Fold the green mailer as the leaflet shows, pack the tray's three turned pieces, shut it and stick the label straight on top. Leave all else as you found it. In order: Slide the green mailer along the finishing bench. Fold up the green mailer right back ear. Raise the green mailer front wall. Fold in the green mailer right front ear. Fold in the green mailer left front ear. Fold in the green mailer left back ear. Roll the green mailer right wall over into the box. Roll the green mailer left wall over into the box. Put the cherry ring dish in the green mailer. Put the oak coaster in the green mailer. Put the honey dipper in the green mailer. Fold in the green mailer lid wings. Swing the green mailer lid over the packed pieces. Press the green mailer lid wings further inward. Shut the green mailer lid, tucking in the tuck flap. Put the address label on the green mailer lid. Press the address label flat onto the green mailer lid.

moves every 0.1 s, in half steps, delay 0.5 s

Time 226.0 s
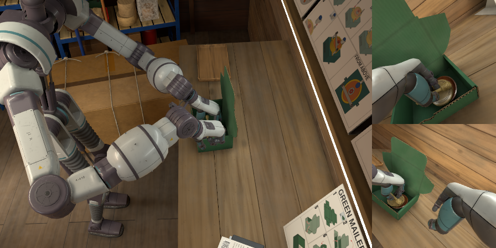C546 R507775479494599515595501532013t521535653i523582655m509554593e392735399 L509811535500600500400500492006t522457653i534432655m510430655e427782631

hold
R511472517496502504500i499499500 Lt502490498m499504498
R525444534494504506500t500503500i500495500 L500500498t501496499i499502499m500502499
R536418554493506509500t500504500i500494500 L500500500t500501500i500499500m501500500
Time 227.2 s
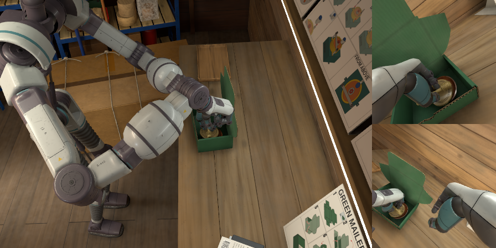C546 R516754492485599508596512526004t521539653i524574656m509554593e417731412 L508811535500600501400500492009t522459654i534430655m510429655e427783631

R552496609489504519500t500505500 L485416539504516498500t500498500i499500500
R552504607489504519500t500504500 L483438571506528498500t500502500i499498500m500497500
R550506603491504517500t500505500 L479464596508538495500t500506500i500494500m500494500
R536520580493502515500t500502499i500500501 L478480612510544495500t500509500i500491500m500491500e468460645
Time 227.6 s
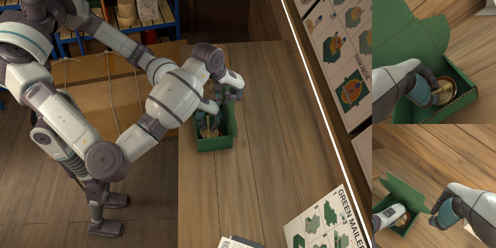C546 R524740508475597502595525520000t521543654i525567656m509554593e439723431 L508806534500600501400500492024t522466654i534422655m510421655e429781631

R518534551495502510500i500501500m500500499 L476480614510546495500i500492500m500492500e463448649
R493532517t500503498i500497499 L478478612510546493500e457438648
R474522498500500496500t501504499i501496499m500500497 L478480608510548493500
R459508489501500492500m500499496 L485480599510550493500t500501500
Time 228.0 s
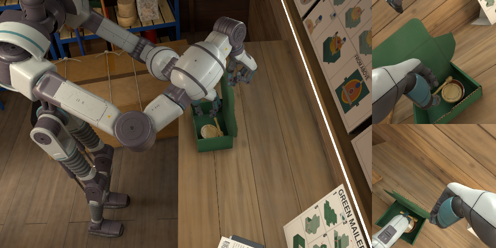C546 R534739529461592496591539515000t521547654i525563655m509554593e455716455 L505792544503600503400503506028t521467654i533418655m509418655e428776646

R457502491501500488500m500500496 L496480588509552491500i500501500m500501500
R466500496502500478500t500504499m500500496 L507486566505554486500t500501500i500499500m500499500
R478506498504500468500i500496499 L513490545501556482500
R484504497505500464500m500500498e464526440 L516494529497556480500m500499500
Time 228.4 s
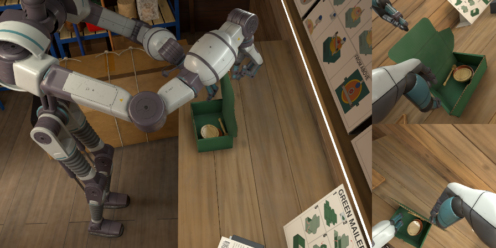C546 R536745538455589494588545513000t521548653i525565655m509554592e458718462 L500788569511599509409506541045t521474654i534409655m509409655e420764674

R486504495507500461500t500503499i500497499e462526443 L520492523496556478500
R486504495507500461500i501493498e458528445 L521492519496556476500
R482506495507500461500 L525492518496556476500
R476506498505500464500 L525494516496552478500
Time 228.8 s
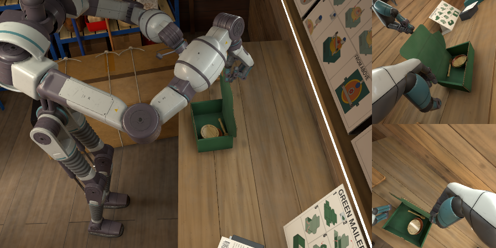C546 R529745537470595495594531513000t521548653i525565655m509554587e452723452 L501784583524597508432511572046t521475654i534409655m509408655e411751693

R472510496506500466500t501506498i501494498m500500501 L527496516497550480500e511454517
R468514494504500466500m500500502 L527496512497548480500
R466520494504500468500 L531494514499546480500
R462528495504500470500i501494498 L531494510499548480500
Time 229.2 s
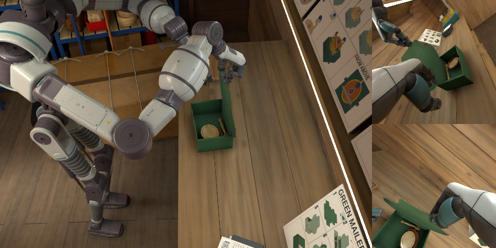C546 R528746536493600499599507514000t521548653i526561654m509554586e444728441 L505782586538593497462519591047t521475654i534408655m509408655e407740702

R461540493504500470500m500500501 L533494512499552480500
R461550493504498468500 L535496512498554478500
R468560494504498470500 L537496511498556478500
R476562496504500472500e434550475 L535496510499552480500
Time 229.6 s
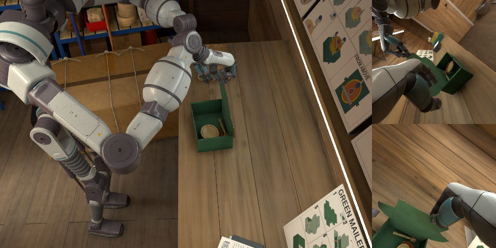C546 R522746535520598503597479514000t520548653i526561654m509554587e435735432 L510781588547586479502523597047t521475654i534408655m509408655e409734704

R484554497504500470500e438546480 L531492508499542482500
R484550497504500470500e439546484 L521494507501528488500
R482558497502500474500 L508502503502514496500
R486554497502500476500
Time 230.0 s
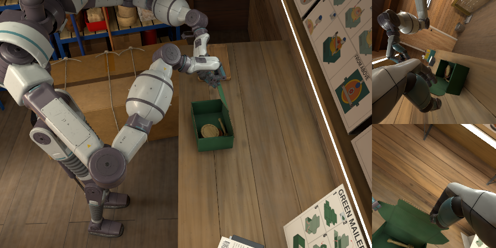C546 R514752534541591506590458513000t520549653i526560654m509554588e422745425 L516779590548578459541521589047t521475654i534408655m509408655e414740698

R492556497502500478500
R496558498502500478500
R500554498503500480500e456540507
R502548500503500480500e463536509
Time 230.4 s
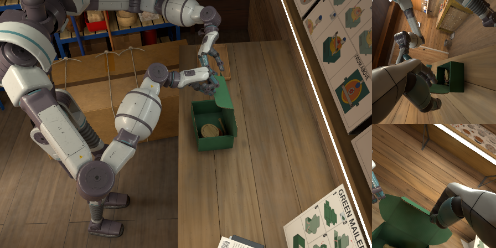C546 R511761534558581509580441512000t520548653i526560654m509554588e411754421 L520778590544573448561517577047t521475654i534408655m509408655e420743692

R506544500503502480500t502506499i500499500m500500501e467534512
R508542499503502480500
R512534501503500482500t503507499
R510528499501500488500t503505499i500498500
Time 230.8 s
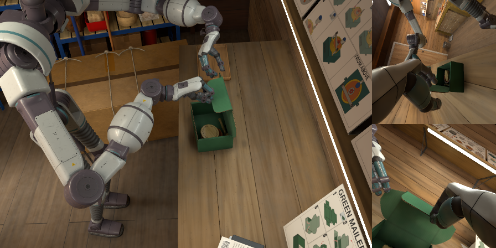C546 R509770534569571511571430510000t519548653i526560654m509554588e401762421 L520778590544573448561517577047t521475654i534408655m509408655e420743692

R508518499500500494500t503504499i500499500m500500501
Rt503509498i501493498
Rt504510497i502490497m500500497
Rt503503499i501497499m500500496
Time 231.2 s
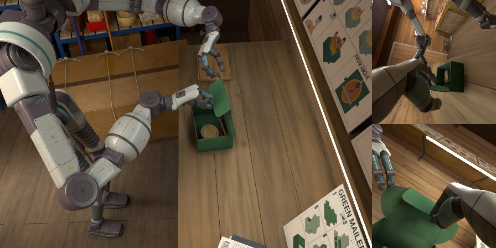C546 R510776534578562512562422509000t519548653i525562654m509554589e395768424 L520778590544573448561517577047t521475654i534408655m509408655e420743692

Rt502500500i500499500m500500496
Rt502499500i500502501m500500501
Rt502501499i500501500m500500503
Rt502503499i500498499 L502502500
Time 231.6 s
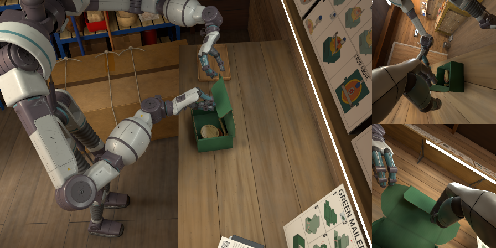C546 R511778534580559512558419509000t519550653i525564655m509554589e394770425 L520778590544573448561517577047t521475654i534408655m509408655e420743692

Rt502506498i501495498m500500498
Rt502503499i500501500m500500498
Rm500500499
Rm500500501
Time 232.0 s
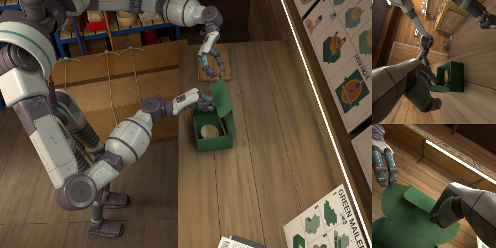C546 R511778534580559512558419509000t519548653i526565655m509554587e394770425 L520778590544573448561517577047t521475654i534408655m509408655e420743692

Ri500501500
Rt501504499
Ri500502500
Rt501503499m500500499
